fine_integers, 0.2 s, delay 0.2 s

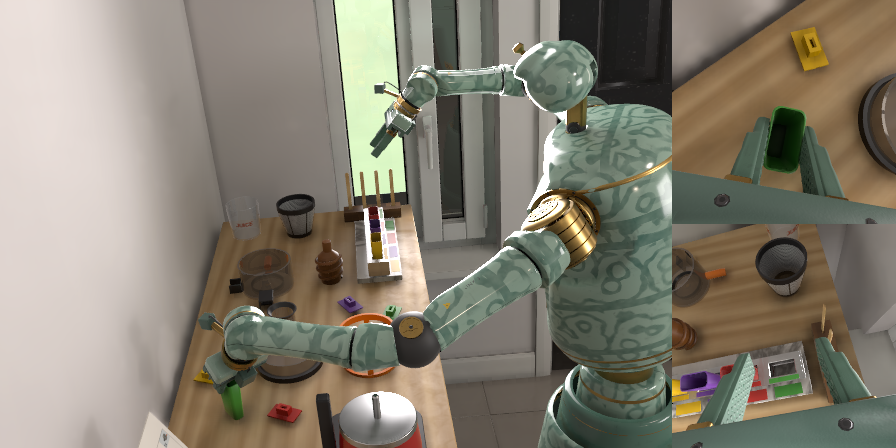R 671 -319 236, 59 26 -76, 41 -91 0, 57. L 675 482 78, 49 -25 -83, -47 -88 -1, 27. Base. Camera -113 1489 1040, 41 -79 -46, -91 -41 -10
67096,-31853,23625,-27586,-5971,-10161,5655,67548,48220,7822,28005,-7009,8508,2736,0,0,0

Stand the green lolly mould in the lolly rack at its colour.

67100,-31853,23628,-27586,-5971,-10161,5656,66106,46645,13395,27719,-7660,8419,2433,1,1,1
